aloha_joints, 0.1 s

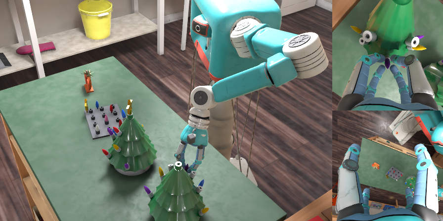R joints 121 49 -59 89 128 -116 -9, 340 -120 489, 0 0 -100, 1 100 0, 126, tips 0 -73 123, 72 0 123, 0 72 123, -72 0 123. L joints 66 119 -93 128 -122 55 59, 314 597 127, 30 40 -87, 89 22 41, 20, tips 0 17 123, 16 0 123, 0 -16 123, -16 0 123. Torso joints 487. Base. Camera 534 1375 970, -15 -77 -62, -98 19 1
[1.146, 2.081, -1.615, 2.240, -2.127, 0.963, 1.031, 0.16, 0.000, 0.017, 0.123, 0.016, 0.000, 0.123, 0.000, -0.016, 0.123, -0.016, 0.000, 0.123, 2.110, 0.854, -1.037, 1.546, 2.232, -2.020, -0.157, 1.00, 0.000, -0.073, 0.123, 0.072, 0.000, 0.123, 0.000, 0.072, 0.123, -0.072, 0.000, 0.123, 0.487, 0.000, 0.000, 0.000]

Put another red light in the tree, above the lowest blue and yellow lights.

[1.172, 2.106, -1.567, 2.278, -2.065, 1.022, 1.002, 0.16, 0.000, 0.017, 0.123, 0.016, 0.000, 0.123, 0.000, -0.016, 0.123, -0.016, 0.000, 0.123, 2.110, 0.854, -1.037, 1.546, 2.232, -2.020, -0.158, 1.00, 0.000, -0.073, 0.123, 0.072, 0.000, 0.123, 0.000, 0.072, 0.123, -0.072, 0.000, 0.123, 0.487, 0.000, 0.000, 0.000]
